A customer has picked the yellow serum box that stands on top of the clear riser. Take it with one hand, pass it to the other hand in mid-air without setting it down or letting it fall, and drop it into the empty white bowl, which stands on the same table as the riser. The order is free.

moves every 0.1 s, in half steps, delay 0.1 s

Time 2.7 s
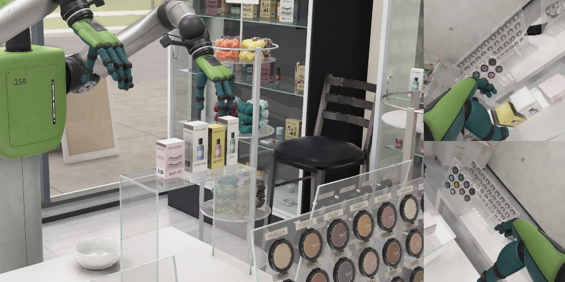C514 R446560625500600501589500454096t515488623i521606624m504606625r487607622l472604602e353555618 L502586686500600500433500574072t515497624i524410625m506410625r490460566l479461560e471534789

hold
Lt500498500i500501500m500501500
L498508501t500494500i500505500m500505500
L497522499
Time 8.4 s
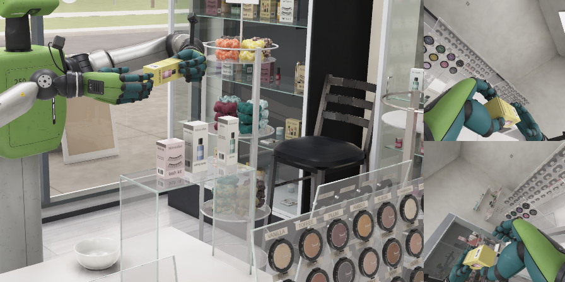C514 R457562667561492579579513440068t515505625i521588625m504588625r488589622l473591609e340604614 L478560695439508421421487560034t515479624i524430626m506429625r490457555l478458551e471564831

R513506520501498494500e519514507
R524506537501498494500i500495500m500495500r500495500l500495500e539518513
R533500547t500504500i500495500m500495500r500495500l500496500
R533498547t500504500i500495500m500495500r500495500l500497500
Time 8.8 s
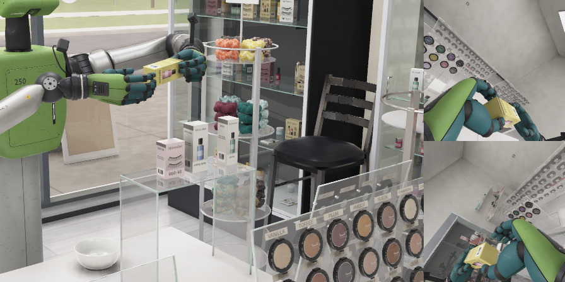C514 R460563671560490580580511441058t515510625i521582625m504584625r488584622l473584610e344607615 L477560695439508421421487560034t515479624i524430626m506429625r490457555l478458551e471564831

R527496535t500504500i500495500m500495500r500495500l500496500
R517496522t500504500i500495500m500495500r500495500l500496500
R510498515t500504500i500495500m500495500r500495500
R505500508t500504500i500495500m500495500r500495500l500496500
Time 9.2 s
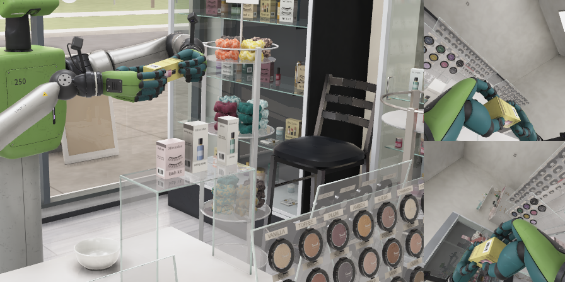C514 R466562679560490580580510441048t515514625i521576625m504577625r488578622l473579609e355610619 L478560695439508421421487560034t515479624i524430626m506429625r490457555l478458551e471564831

Rt500504500i500495500m500495500r500495500l500496500
Rt500505500i500501500m500495500r500495500
Rt500505500m500495500r500495500l500496500
Rt500505500i500502500m500501500r500499500l500496500
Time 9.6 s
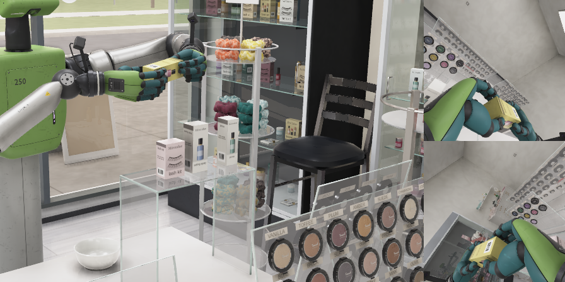C514 R466562680560490579580511441038t515519625i521572625m504572626r488572622l473575609e356611620 L477560695439508421421487560034t515479624i524430626m506430625r490457555l478458551e471564831

Rt500505499i500496500m500498499r500498499l500494500
Rt501513497i500491499m500496498r500497499
Rt501520495i500488498m500492498
Rt501520495m500492498
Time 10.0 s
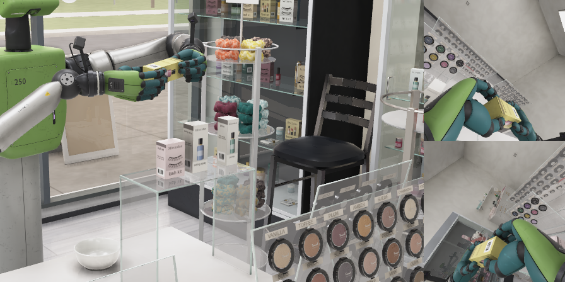C514 R466562680560490580580510441036t515521624i521572626m504572625r487572622l473569609e356611620 L477560695439508421421487560034t515479624i524430626m506430625r490457555l478458551e471564831

Rt501521495i499488497m500491498r500496499l500498500
Lt502479495
R499500498 L499500498t501490498i499505499m500505499
R498500497 L498500497t499500500i500499500m500499500
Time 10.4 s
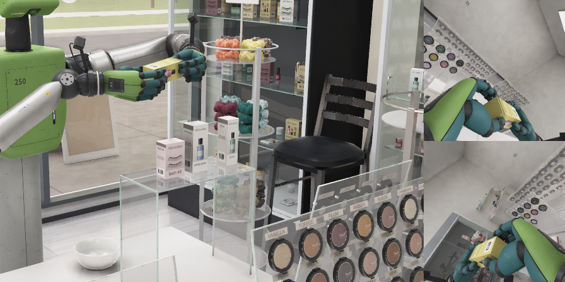C514 R466562680560490579580510441034t516522624i521571625m504571625r487571622l473567609e356611620 L477560695439508421421487560034t516479624i524430626m506430625r490457555l478458551e471564831

R497500495 L497500495t499501500
Lt500501500i500498500m500498500
L503500505t500502500i500498500m500498500
L513500516t500503500i500497500m500497500
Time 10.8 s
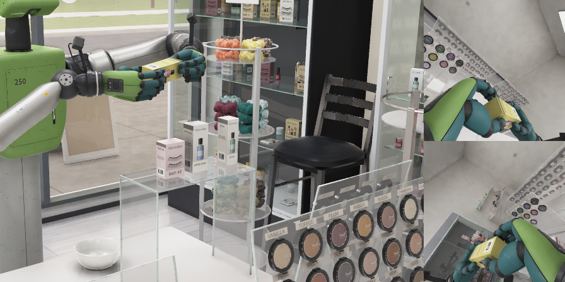C514 R466562680560490580580510441034t516522624i520571625m504571625r487570621l473567609e355610619 L477560694439508421421487560038t515481624i523428626m506428625r490457555l478458551e471563830

R493506504497500502500 L522498531t500508500i500491500m500491500r500501502l500501501
R485516510491498504500 L534496545t500512500i500487500m500486500r500502506l501502505
R475526514484498508500 L539496553t500516500i500483500m500483500r500502504l501501504e481516534
R468538516477498513500t499521495 L542496556t500517500i500483500m500483500r500501507l501501503e479510533
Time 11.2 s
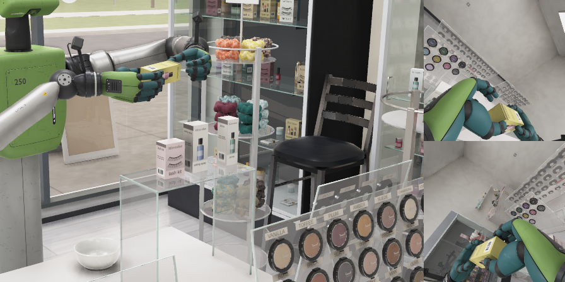C514 R464564681559493580580510441034t516522624i520571625m504571625r487570621l473567609e354610619 L482559700439508421421487560054t515488624i523419626m506419626r490458558l478460552e470568835

R463546520474496515500 L536494551t500517499i500484500m500483500r500501505l501502503e481510526
R461554521470494517500 L529496541t500513498m500485499r500501505e486506519
R463558520470494517500 L517498522i500492498r500500502l500501502
R463558520469494515500 Lr500500501l500500501
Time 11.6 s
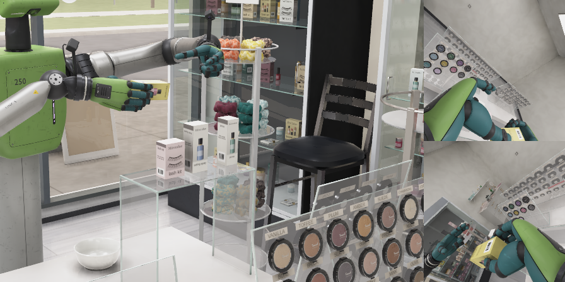C514 R457575685557515581581507442034t515521624i520571625m504571625r487570621l473567609e348605615 L490558711439508421421488560096t515509624i524399626m506398626r490460565l479462557e466570841

R464562519468494516500e482474490 Lm500499500l500499501
R468564516469496518500e487474492 L500500500
R471564514469496518500 Ll500499501
R473564513469494518500
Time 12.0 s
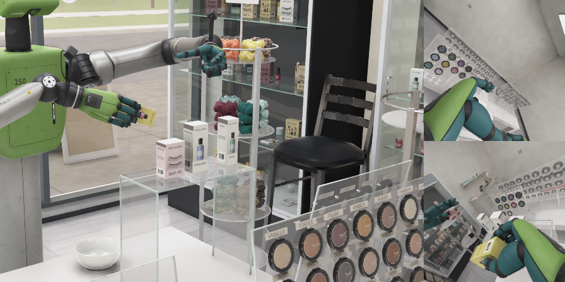C514 R449590689551540576582504443034t515521624i520571625m504571625r487570621l473567609e344600614 L491558712439508421421488560096t515512623i524394624m506394625r490460566l478461558e465570841

R473568513469494518500
R474568512469496515500
R476568511469496515500
R478570510469496518500e521494503
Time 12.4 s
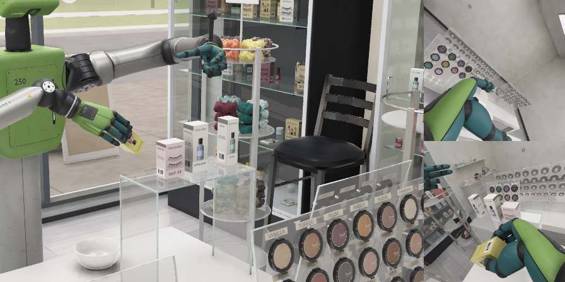C514 R442605691541563566584502445034t515521624i520571625m504571625r487570621l473567609e344599613 L491558712439508421421488560096t515512623i524394624m506394625r490460566l478461559e465570841

R479568511469496518500e527492504
R479570511469494518500
R481570508468494516500
R481570508469496515500
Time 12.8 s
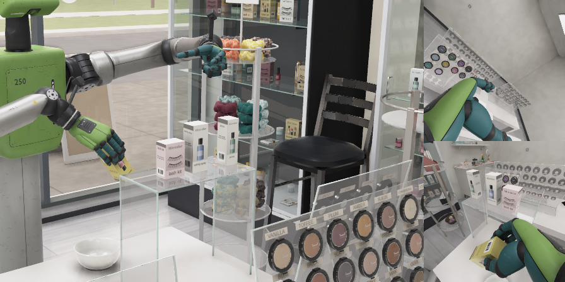C514 R437622693530582550586500448034t515521624i520571625m504571625r487570621l473567609e350598614 L491558712439508421421488560096t515512623i524394624m506394625r490460566l478461559e465570841

R482568509470496517500
R482568509469496518500t499521495e547502517
R481568508469496518500e551502519
R483566506469496518500e549508523
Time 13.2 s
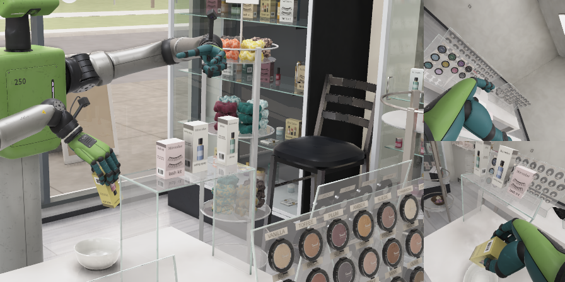C514 R432638694517594530587499451034t515521624i520571625m504571625r487570621l473567609e359600618 L491558712439508421421488560096t515512623i524394624m506394625r490460566l478461559e465570841

R484566508469496518500e552514528
R482564509469496515500e553514530
R482560509474496512500
R484552505484496508500
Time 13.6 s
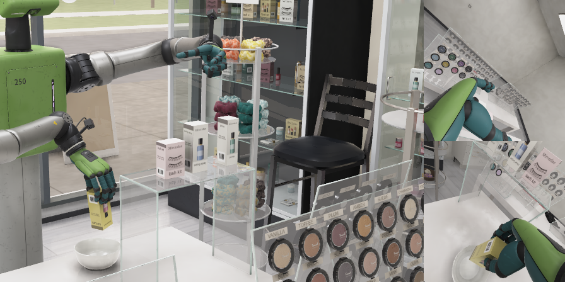C514 R428652695504600507589500454034t515521624i520571625m504571625r487570621l473567609e370603623 L491558712439508421421488560096t515512623i524394624m506394625r490460566l478461559e465570841

R488536503493498504500
hold
Rt498522494
hold
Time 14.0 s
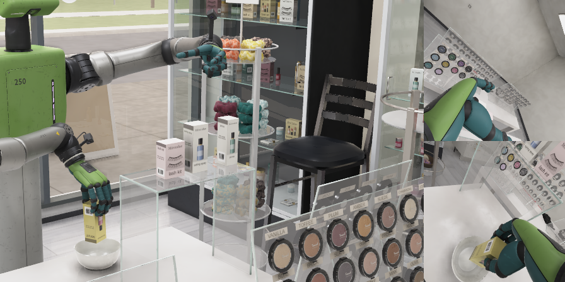C514 R425660695500600500590500456034t515521624i520571625m504571625r487570621l473567609e372607626 L491558712439508421421488560096t515512623i524394624m506394625r490460566l478461559e465570841

hold
R500500500
hold
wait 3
R504516502
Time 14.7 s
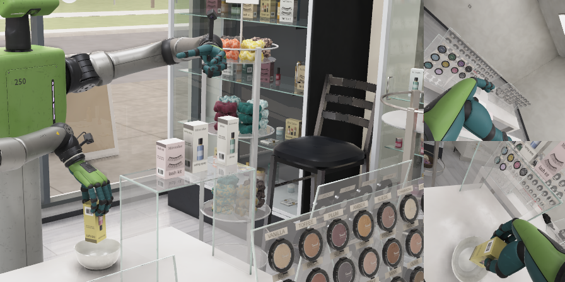C514 R425660695500600500590500456034t514521624i520571625m503571626r487571621l473567609e372607626 L491558712439508421421488560096t515512623i524394624m506394625r490460566l478461559e465570841

R507536503
R505554504e501524509
R502560503e499526510
R499552503500500500500
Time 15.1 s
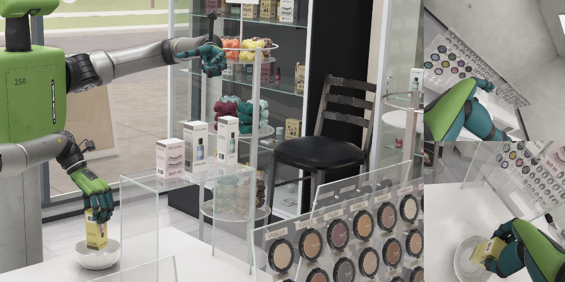C514 R426667696500600500590500456034t514521624i520571625m503571626r487571621l473567609e372610627 L491558712439508421421488560096t515512623i524394624m506394625r490460566l478461559e465570841

R500540500t500521494
R500528500
R499518498
hold
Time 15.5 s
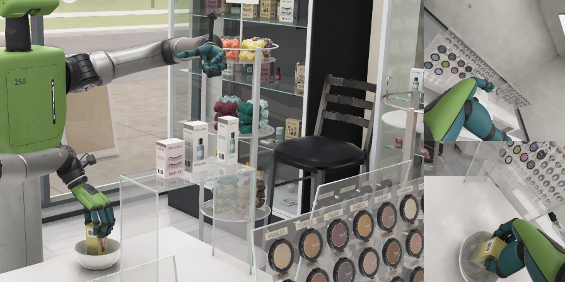C514 R426677696500600500590500455034t514521624i520571625m504571626r487571621l473567609e371615629 L491558712439508421421488560096t515512623i524394624m506394625r490460566l478461559e465570841

R500502500
hold
hold
hold
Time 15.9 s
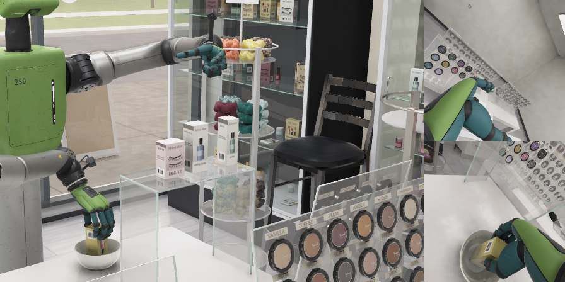C514 R426678696500600500590500455034t514521624i520571625m504571626r487571621l473567609e371616629 L491558712439508421421488560096t515512623i524394624m506394625r490460566l478461559e465570841

R500502500t500516496i500492498m501494498r501498500
R500504500t500506499i500497499m500498499r500499500
Rt500499500i500501500m500501500r500501500l500501500
Rt500499500i500501500m500501500r500501500l500502500
Rt500498500i500502500m500502500r500502500l500503500
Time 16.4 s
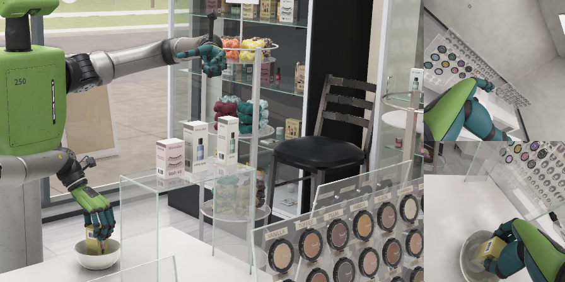C514 R426678696500600500590500455038t514519624i520572625m504572625r487572622l473568609e371616629 L491558712439508421421488560096t515512623i524394624m506394625r490460566l478461559e465570841

R500500500t500498500i500502500m500502500r500503500l500503500
R500486500t500495500i500506500m500507500r500506500l500507500
R500466500t500491500i500511500m500511500r500511500l500517500
R500442500t500486500i500515500m500515500r500515500l500520499e512468492
R500424500t501484500i500517500m500516500r500517500l500519497e515456490
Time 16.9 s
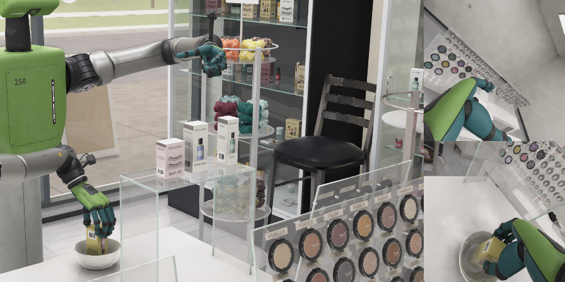C514 R426675696500600500590500455049t514514624i520578625m504579626r487578622l473577610e371615628 L491558712439508421421488560096t515512623i524394624m506394625r490460566l478461559e465570841

R500414500t501483500i500517500m500517500r500517500l500515495e516454492
R500412500t501483499i500513500m500517500r500516500l500512495e514454493
R500426500r500509500l500509495
R500448500t500494499i500505499r500507499
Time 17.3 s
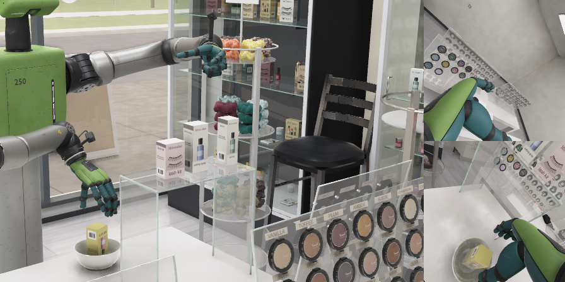C514 R426657696500600500590500455092t515494624i521600625m504600626r487600622l472599605e374605626 L491558712439508421421488560096t515512623i524394624m506394625r490460566l478461559e465570841

R500472500l499504498
hold
hold
hold
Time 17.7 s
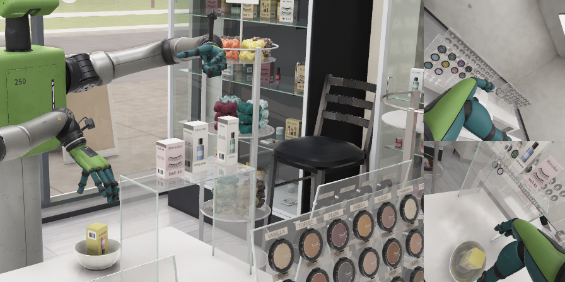C514 R426650696500600500590500456096t515488623i521605624m504606626r487607621l472603603e375601626 L491558712439508421421488560096t515512623i524394624m506394625r490460566l478461559e465570841

hold
hold
hold
hold
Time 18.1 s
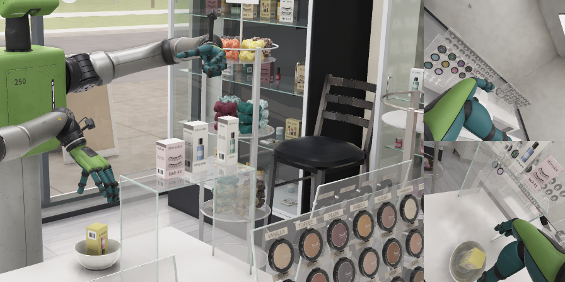C514 R426650696500600500590500456096t515488623i521605624m504606626r487607621l472604602e375601626 L491558712439508421421488560096t515512623i524394624m506394625r490460566l478461559e465570841

hold
hold
hold
hold
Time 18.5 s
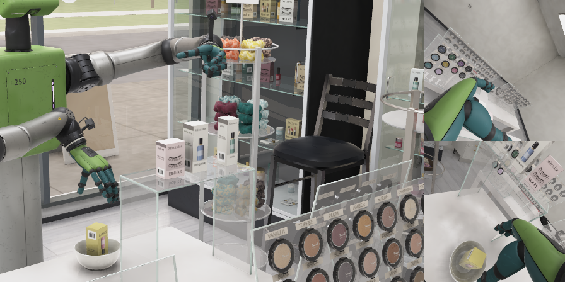C514 R426650696500600500590500456096t515488623i521605624m504606626r487607621l472604602e375601626 L491558712439508421421488560096t515512623i524394624m506394625r490460566l478461559e465570841

done
